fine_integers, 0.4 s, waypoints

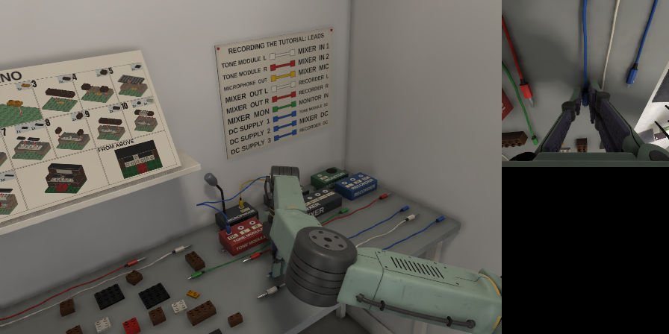R 755 44 39, -2 19 -98, -98 20 6, 12. Base. Camera 226 595 706, 66 -61 -43, -70 -71 -8
75512,4368,3851,-19038,23559,2460,1151,0,0,0

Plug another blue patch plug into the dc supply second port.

76710,2533,11536,-21144,23777,-742,672,0,19,1
